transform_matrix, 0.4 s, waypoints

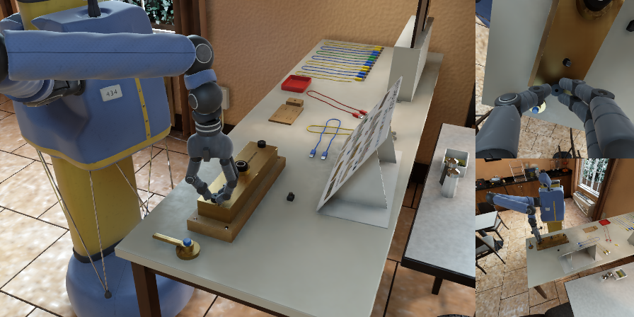R 679 -129 109, 3 1 -100, 82 57 3, 12, tips 0 -17 176, 15 17 177, -15 17 177. Base. Camera 1393 -814 816, -58 63 -52, 74 67 -1
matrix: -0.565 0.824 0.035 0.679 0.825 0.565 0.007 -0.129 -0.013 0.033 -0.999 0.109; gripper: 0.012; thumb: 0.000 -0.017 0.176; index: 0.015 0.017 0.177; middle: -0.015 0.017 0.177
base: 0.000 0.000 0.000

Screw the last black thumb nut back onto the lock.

matrix: -0.051 0.998 0.038 0.679 0.999 0.051 -0.011 -0.126 -0.013 0.037 -0.999 0.109; gripper: 0.000; thumb: 0.000 -0.003 0.170; index: 0.015 0.007 0.174; middle: -0.015 0.005 0.173
